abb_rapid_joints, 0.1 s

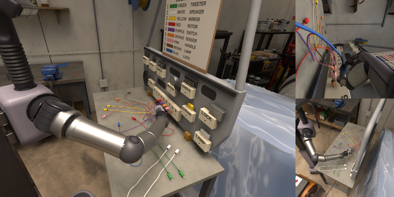R joints 51 64 115 83 -10 -20 -135, 625 -238 134, 77 13 -63, 29 80 52, 4, tips 14 27 91, 16 49 92, 5 38 52, -9 36 47. Torso joints 807. Base. Camera -64 -670 673, 69 54 -48, 63 -77 3
MoveAbsJ [50.7,64.3,114.5,82.9,-9.8,-19.5,-135.3], vmax, fine, tool0;
g_MoveTo 3.9;
Set_thumb [14.2,27.2,90.9];
Set_index [15.5,49.0,92.0];
Set_middle [5.4,38.3,52.4];
Set_ring [-8.6,36.3,46.7];
Set_torso [806.8];
Set_base [0.0,0.0,0.0];

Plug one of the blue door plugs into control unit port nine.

MoveAbsJ [43.0,59.4,123.7,76.6,-4.4,-17.2,-142.8], vmax, fine, tool0;
g_MoveTo 0.0;
Set_thumb [17.5,49.9,76.0];
Set_index [19.9,28.3,76.2];
Set_middle [5.4,38.3,52.3];
Set_ring [-8.6,36.3,46.6];
Set_base [0.1,0.1,0.0];
